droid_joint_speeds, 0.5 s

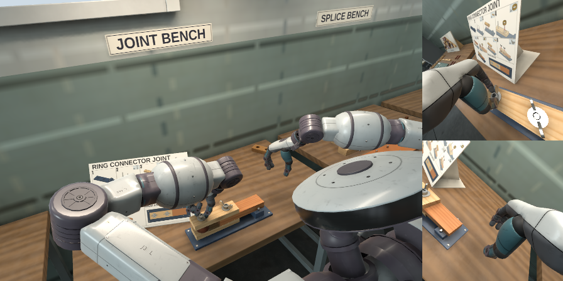R joints 151 70 -106 127 78 -65 45, 648 -256 1038, -1 0 -100, 97 26 0, 60, tips 22 17 154, 34 98 155, 9 98 155. L joints 146 38 -108 126 76 -103 132, 630 129 980, -1 1 -100, -66 -75 0, 6, tips 22 -39 151, 24 -76 153, 9 -54 90. Torso joints 348. Base. Camera -76 387 1702, 80 -37 -48, -45 -89 -7

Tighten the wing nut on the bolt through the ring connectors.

[0.00, 0.00, 0.00, 0.00, 0.00, 0.00, 0.00, 0.49, 0.000, 0.000, 0.000, 0.000, 0.000, 0.000, 0.000, 0.000, 0.000, 0.01, 0.04, -0.01, 0.04, -0.08, 0.08, -0.15, 0.86, -0.002, 0.014, 0.004, -0.003, -0.013, 0.003, 0.000, 0.000, 0.006, -0.001, 0.000, 0.000, 0.000]
